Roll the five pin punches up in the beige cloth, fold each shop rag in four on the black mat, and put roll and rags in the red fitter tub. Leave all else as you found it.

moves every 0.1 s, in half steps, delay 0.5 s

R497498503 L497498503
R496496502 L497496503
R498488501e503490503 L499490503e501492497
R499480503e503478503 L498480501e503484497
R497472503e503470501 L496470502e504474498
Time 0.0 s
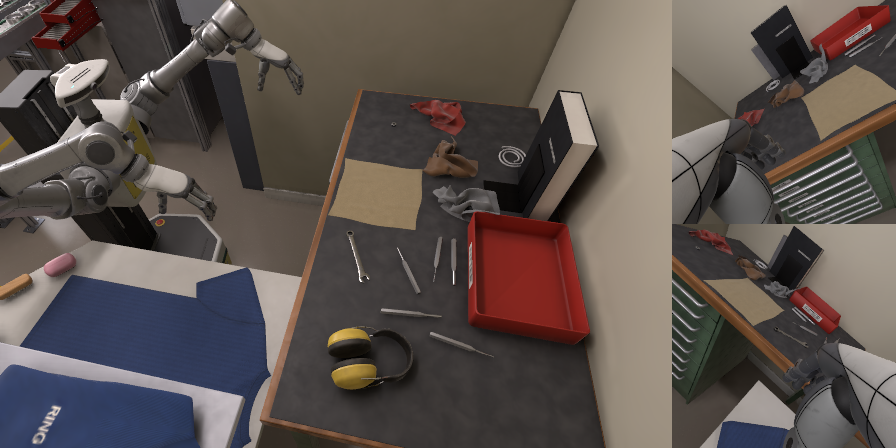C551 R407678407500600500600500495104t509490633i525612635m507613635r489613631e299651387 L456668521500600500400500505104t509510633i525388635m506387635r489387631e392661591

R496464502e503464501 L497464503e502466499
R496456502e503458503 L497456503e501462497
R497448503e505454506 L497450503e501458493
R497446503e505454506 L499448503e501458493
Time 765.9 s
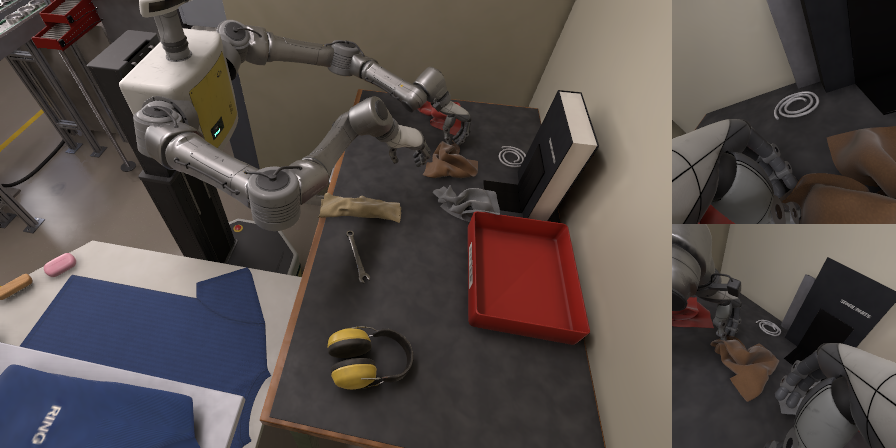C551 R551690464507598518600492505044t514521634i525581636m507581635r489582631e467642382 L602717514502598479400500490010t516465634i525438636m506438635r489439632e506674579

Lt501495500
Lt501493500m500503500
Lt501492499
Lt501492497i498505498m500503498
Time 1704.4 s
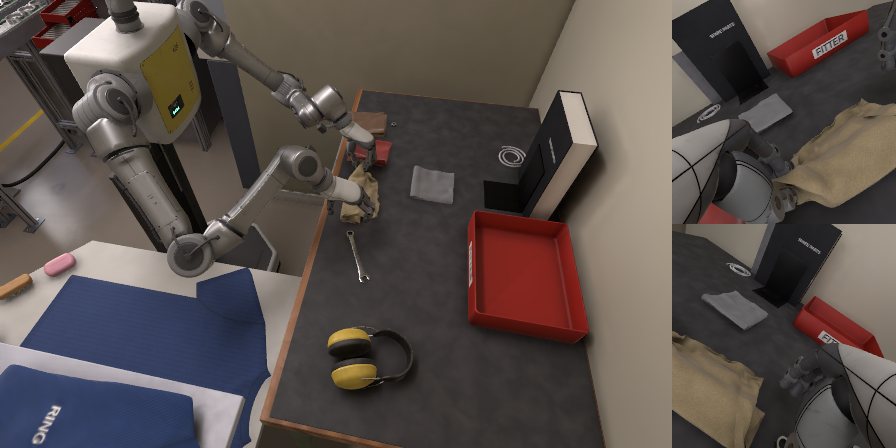C551 R508705427504600509599497488079t511503634i525600636m506599635r489600632e412691382 L519714481499599486404503527000t518453632i525438635m507438635r489443631e456700567

R500508509 Lt501482492
R500508509 Lt501482492
R499508507 Lt501482492
R499506507 Lt501482492
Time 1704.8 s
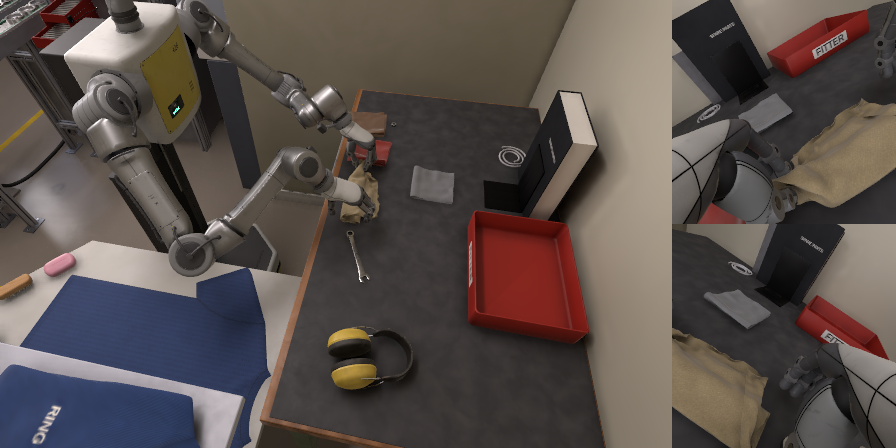C551 R509707428505599509599497488079t511503634i525599635m506599635r489600632e412692383 L519714481499599486404503527000t518453632i525438635m507438635r489443631e456700567

R499506507 Lt501482492
R499508507 Lt501482492
R499508507 Lt501482492
R500508509 Lt501482492
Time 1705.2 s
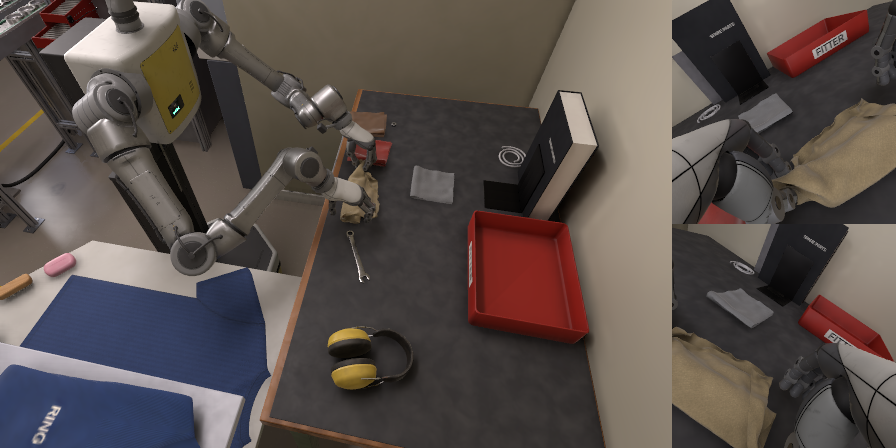C551 R509709430504600509599497488079t511503634i525598636m507598635r489600632e412693385 L519714481499599486404503527000t518453632i525438635m507438635r489443631e456700567

R499508507 Lt501482492
R500508504 Lt501482492
R500508504 Lt501482492
R500510504 Lt501482492
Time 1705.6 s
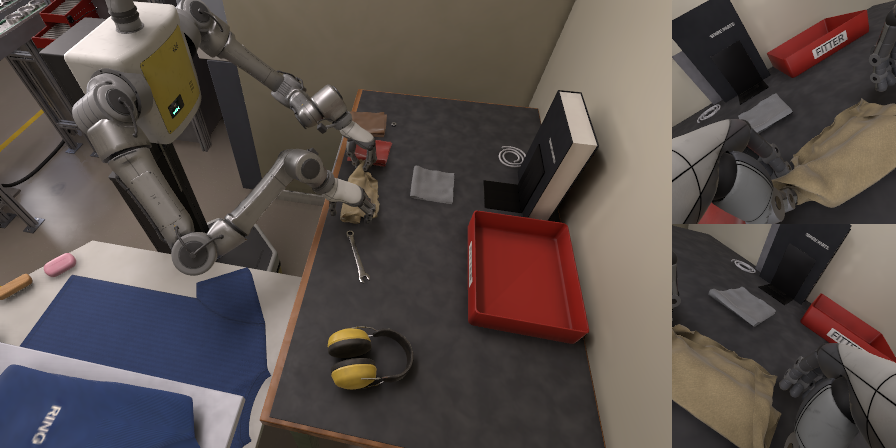C551 R509711431504600509599497488079t511503634i525598636m507598635r489600632e412694386 L519714481499599486404503527000t518453632i525438635m507438635r489443631e456700567

R498510505 Lt501482492
R498508505 Lt501482492
R498506505 Lt501482492
R498506505 Lt501482492
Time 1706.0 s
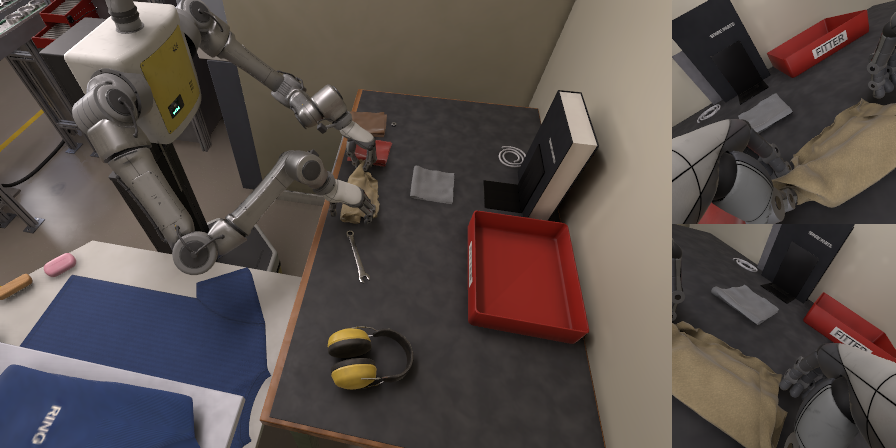C551 R510714432504599509599497488079t511503634i525598636m507599635r489600632e411695387 L519714481499599486404503527000t518453632i525438635m507438635r489443631e456700567

R500504504 Lt501482492
R499502503 Lt501482492
Lt501482492
Lt501482492
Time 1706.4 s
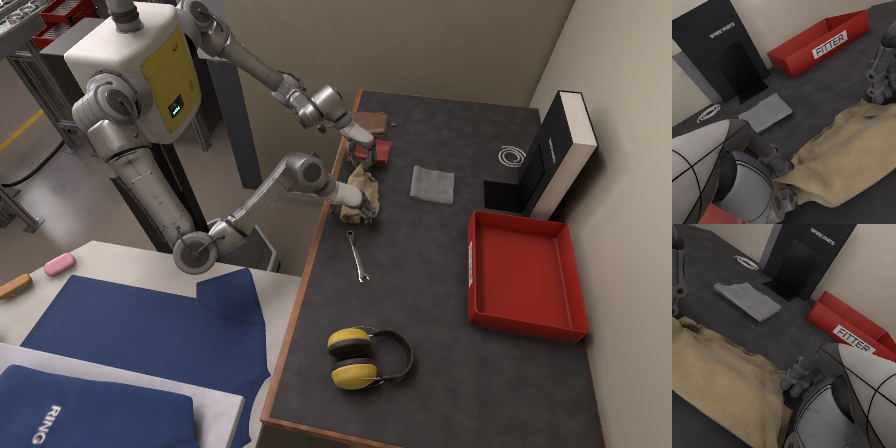C551 R510716433504600509599497488079t511503634i525598636m507598635r489600632e411697387 L519714481499599486404503527000t518453632i525438635m507438635r489443631e456700567

Lt501482492
Lt501482492
Lt501482492
R498500501 Lt501482492
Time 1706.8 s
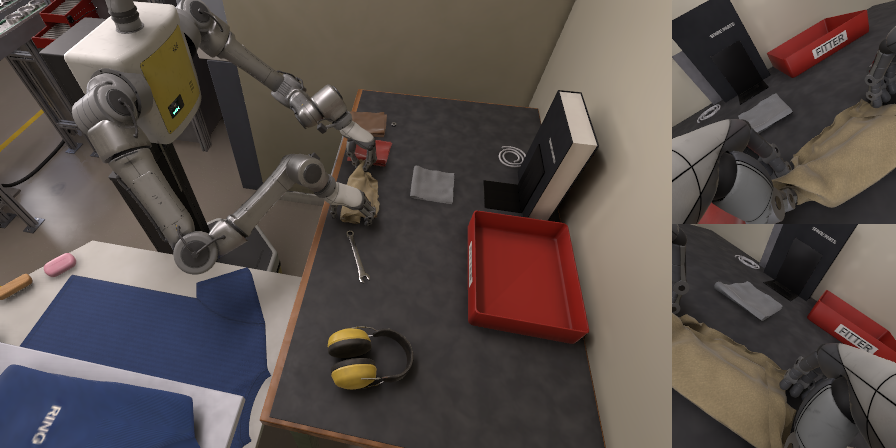C551 R510717433505599509599497488079t511503634i525598636m507598635r489600632e411697388 L519714481499599486404503527000t518453632i525438635m507438635r489443631e456700567

Lt501482492
Lt501482492
Lt501482492
R497500503 Lt501482492
Lt501482492
Lt501482492
R498498501 Lt501482492
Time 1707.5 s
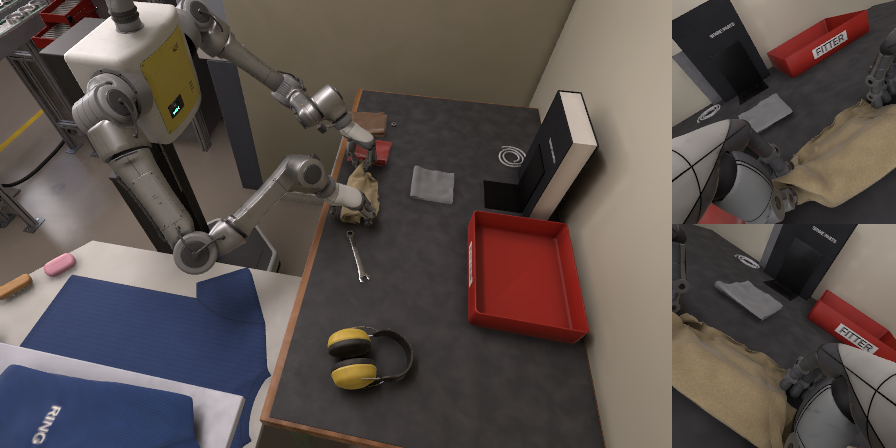C551 R510718433505599509599497488079t511503634i525598636m507598635r489600632e411697388 L519714481499599486404503527000t518453632i525438635m507438635r489443631e456700567

Lt501482492
Lt501482492
Lt501482492
Lt501482492
Rt500501500i500499500m500498500r500498500 Lt501482492
Ri500500499m500499500r500495500 Lt501482492
Rt500499500i500501500r500500499 Lt501482492
Rt500501500i500499500m500499500r500499500 Lt501482492
R498500501t500504500i500497501m500498500r500497500 Lt501482492
Rt500499500i500501500m500499500r500499500 Lt501482492
Rt500501500i500498500m500498500r500498500 Lt501482492
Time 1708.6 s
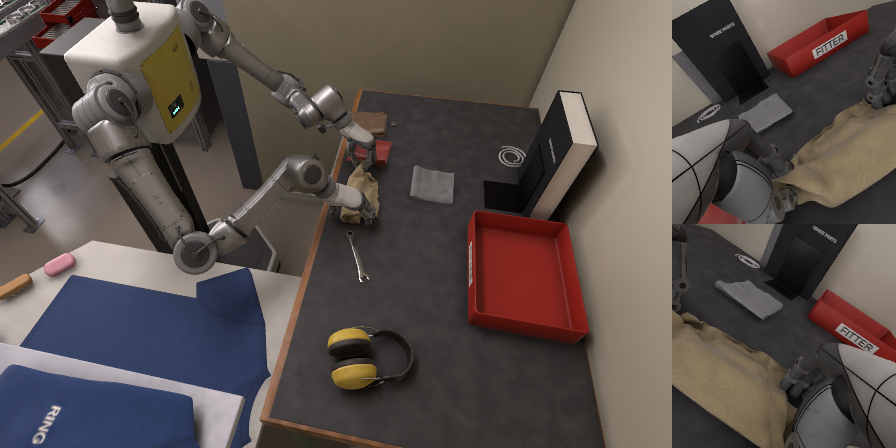C551 R510718433505599509599497488078t511504634i525598636m506598635r489599632e410697388 L519714481499599486404503527000t518453632i525438635m507438635r489443631e456700567

Rt500501500i500501500m500499500r500499500 Lt501482492
Rt500509500i500496500m500497500r500496500 Lt501482492
Rt500499500i500499500m500499500r499500500 Lt501482492
Rt500499500i500501500r500501500 Lt501482492
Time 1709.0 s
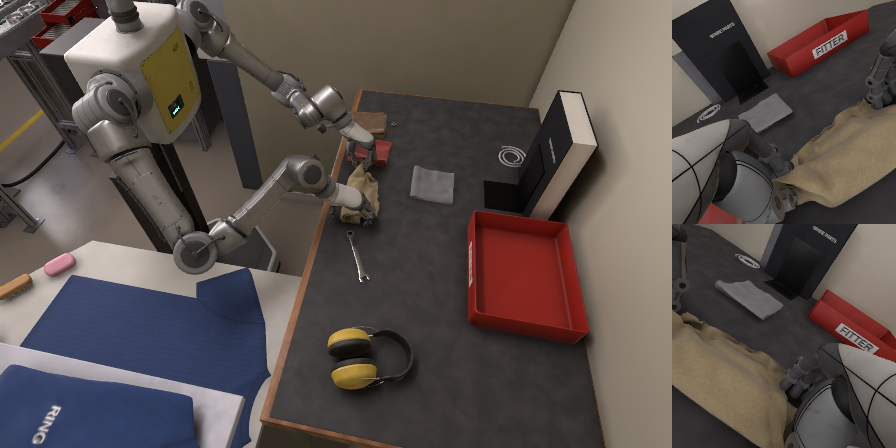C551 R510718433505599509599497488075t511506634i525597636m506596635r489596631e410697388 L519714481499599486404503527000t518453632i525438635m507438635r489443631e456700567

R499500503t500498500i500499500m500501500 Lt501482492
Rt500502500m500499500r500499500 Lt501482492
Ri500497500 Lt501482492
R496500502t500501500i500501500r500497500 Lt501482492
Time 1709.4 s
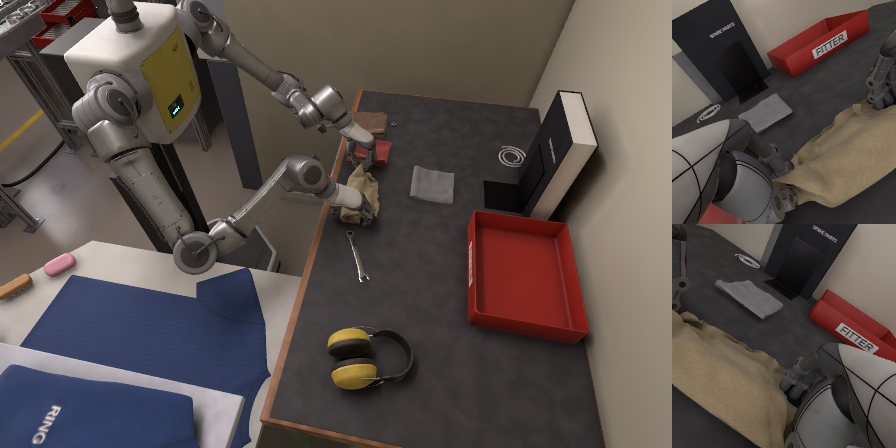C551 R510718433505599509599497488070t512509634i525596636m506594635r489593631e410697388 L519714481499599486404503527000t518453632i525438635m507438635r489443631e456700567

Rt500506500i500498500m500498500r500496500 Lt501482492
Rt500513500i500494500m500496500r500496500 Lt501482492
Rt501517499i500491500m500494499r500497500 Lt501482492
Rt500499500i500500499m500501500r500501500 Lt501482492
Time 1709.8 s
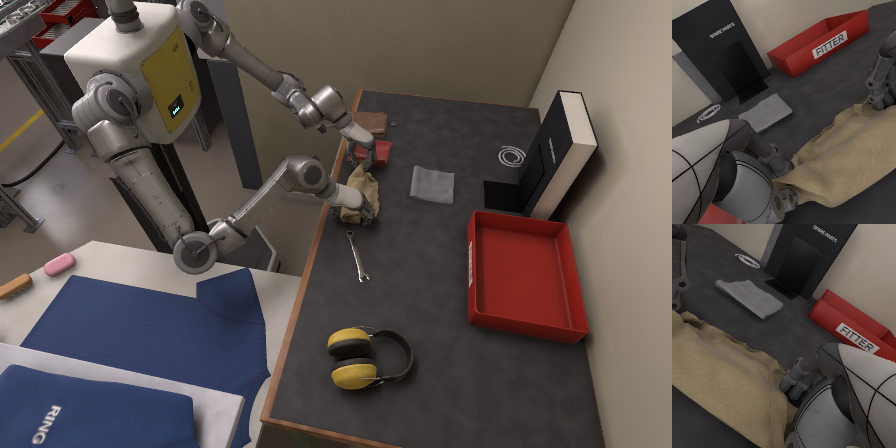C551 R510718433504600509599497488071t511507634i525595636m506594635r489594631e410697388 L519714481499599486404503527000t518453632i525438635m507438635r489443631e456700567

Rt499492500i500504500r500503500 Lt501482492
Rt498487500i500505500 Lt501482492
Rt498490499r500502500 Lt501482492
Rt499495499i500498500m500498500r500499500 Lt501482492
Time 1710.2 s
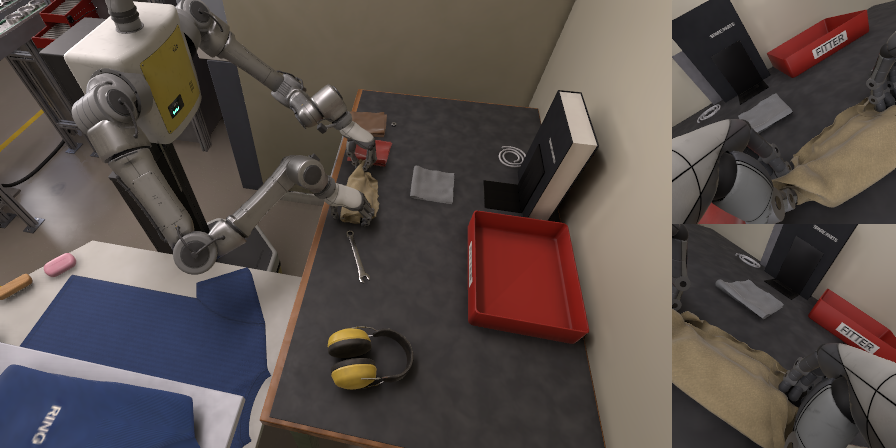C551 R510718433504600509599497488062t512513634i525591636m506591636r488590631e410697388 L519714481499599486404503527000t518453632i525438635m507438635r489443631e456700567

Rm500498500 Lt501482492
R498500501t500501500 Lt501482492
Rt500499500i500501500 Lt501482492
R499502503t500506501i500498500m500499500r500497500 Lt501482492
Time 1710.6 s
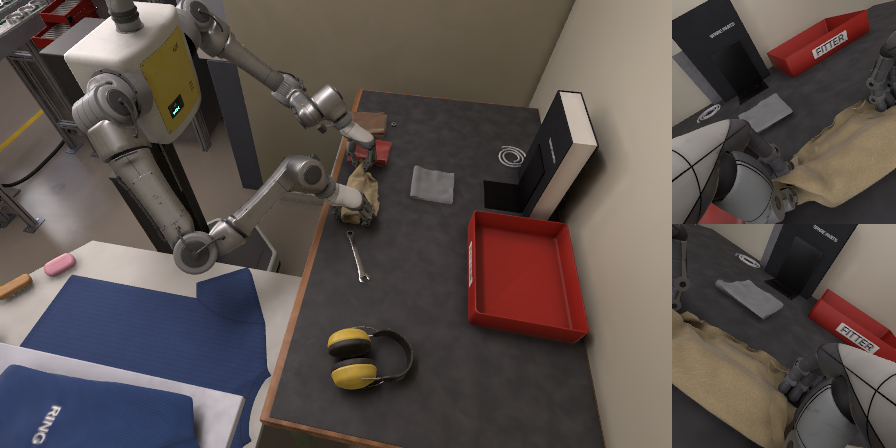C551 R510718433504600509599497488067t512510634i525593636m506592635r488592631e410697388 L519714481499599486404503527000t518453632i525438635m507438635r489443631e456700567

Rt501511500i500496499m500497499r500494500 Lt501482492
Rt501514500i500494500r500495500 Lt501482492
R498500501t500503500i500502500m500502500r500501500 Lt501482492
Rt500500501i500501500m500500501r500503500 Lt501482492
